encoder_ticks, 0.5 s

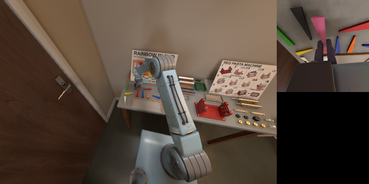R joints -27 56 8 82 -24 49 17, 569 321 44, 0 -1 -100, 18 -98 1, 9. Torso joints 525. Camera 12 201 724, 58 13 -80, 22 -98 0
1736,2688,2144,2984,1775,2608,2246,9,525

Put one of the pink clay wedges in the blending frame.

1643,2570,2127,3289,1824,2389,2461,0,526
